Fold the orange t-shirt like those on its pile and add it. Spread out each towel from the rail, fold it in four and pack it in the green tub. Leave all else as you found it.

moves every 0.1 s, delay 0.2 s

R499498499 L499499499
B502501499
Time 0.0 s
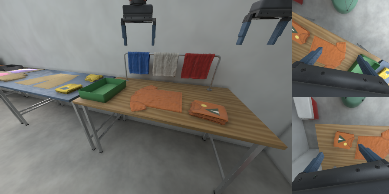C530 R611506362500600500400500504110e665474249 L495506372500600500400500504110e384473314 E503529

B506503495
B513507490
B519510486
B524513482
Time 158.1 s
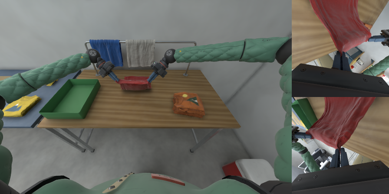C548 R507611384435567464571570502005e645537338 L453611383567567467571429501003e335579304 E500546

R501528471 L501528471
R502527471 L501526471
R502525472 L500525472
R502523473 L500523473
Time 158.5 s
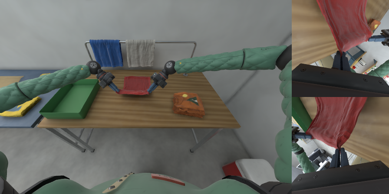C548 R507624372435567464571570502005e649543337 L454624371567567467571429501003e330583296 E500546

R501520475e500510501 L501520476
R501518477e498509502 L501517478
R501516478e498510502 L501516478
R502515479e500508501 L500515478
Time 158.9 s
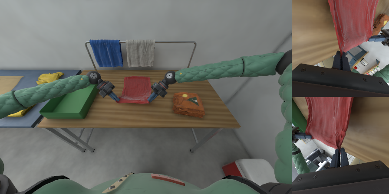C548 R508635360435567464571570502005e651547336 L454634359567567467571429501003e327585289 E500546

R502514480 L501514480
R501511484 L501511484
R501509486 L501508486
R501506490 L500505489
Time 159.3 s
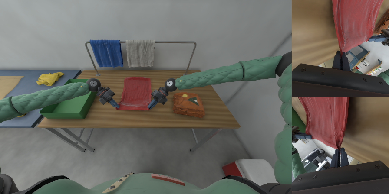C548 R508643352435567464571570502005e651549336 L454642351567567467571429501003e325587284 E500546

R501503493 L500503492
R501501495
hold
L501499499
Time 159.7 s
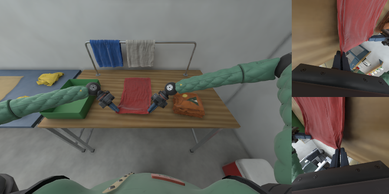C548 R508646347435567464571570502005e651550336 L454645346567567467571429501003e324587282 E500546

hold
R501498499
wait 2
L500499500
hold
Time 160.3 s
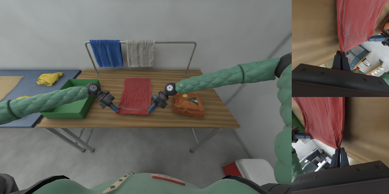C548 R508646347435567464571570502005e651550336 L454645346567567467571429501003e324587282 E500546

hold
hold
R502501497 L500500496
R502503494 L501503494
R503505491 L501505491
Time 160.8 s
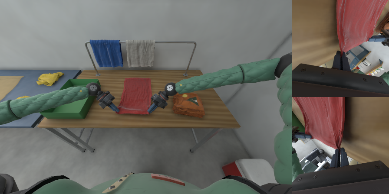C548 R508646347435567464571570502005e651550336 L454646346567567467571429501003e324587282 E500546

R503506489 L501505489
R503506488 L501505488
R503504488 L501504488
R502502488 L501503488
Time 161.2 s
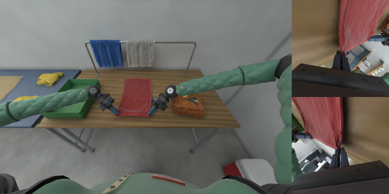C548 R509649343435567464571570502005e652551335 L454648342567566467571429501003e323588280 E500546

R502501489 L501501489
R502501492 L501500492
R502500494 L500500494
L500499497
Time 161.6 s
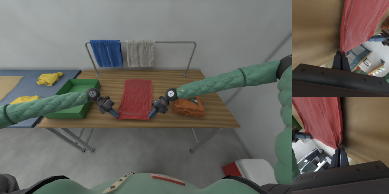C548 R509651339435567464571570502005e653552335 L455650337567567467571429501003e322588278 E500546

R501499498
hold
hold
hold
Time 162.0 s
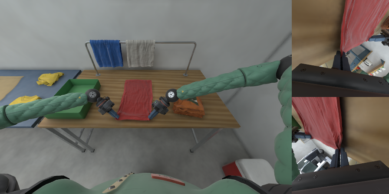C548 R509651338435567464571570502005e653552335 L455650337567566467571429501003e322588277 E500546

R501498499500500500521 L500498499500500500523
hold
hold
hold
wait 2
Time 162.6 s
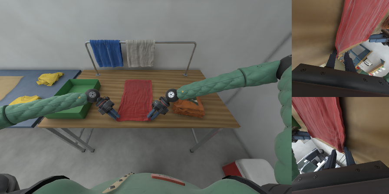C548 R509651338435567464571570502026e653552335 L455650336567566467571429501026e322588277 E500546

hold
R503498499 L498499499
R506498499 L496498499
R510498499 L493497499
R512497499 L490497499
R514496499 L487496500
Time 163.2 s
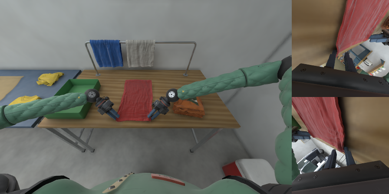C548 R510651338435567464571570502026e654552334 L454650336567566467571429502026e321587276 E500546

R515495500 L486494500e496493495
R517491501 L485491500e496491495
R518487501 L484488501
R514485503504498499500 L487485503503502502500
